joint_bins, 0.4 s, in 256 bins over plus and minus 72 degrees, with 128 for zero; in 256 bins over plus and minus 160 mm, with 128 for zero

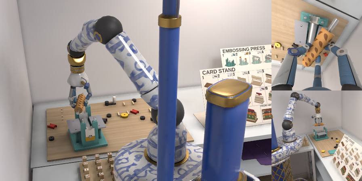R joints -24 35 -33 94 23 57 -63, 559 1 203, 3 2 -100, 70 72 3, 40, tips 0 -26 152, 22 19 149, -22 18 149. Torso joints 578. Base. Camera -630 857 935, 63 -65 -43, -72 -70 -1

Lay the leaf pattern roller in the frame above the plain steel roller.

135 129 134 130 123 125 103 45 128 128 128 128 128 128 128 128 128 128 128 128 128
